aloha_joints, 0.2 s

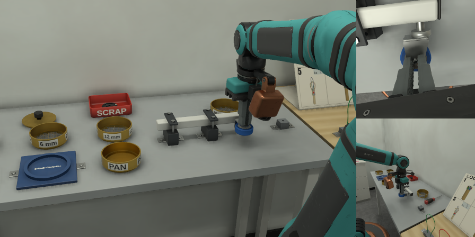R joints -9 -24 129 0 75 168, 399 54 78, 0 0 -100, 36 -93 0, 9. Camera -563 258 576, 89 -2 -46, -1 -100 2
[-0.160, -0.418, 2.254, -0.002, 1.305, 2.939, 0.08]

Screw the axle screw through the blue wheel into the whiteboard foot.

[-0.159, -0.418, 2.255, -0.002, 1.303, 2.931, 0.22]
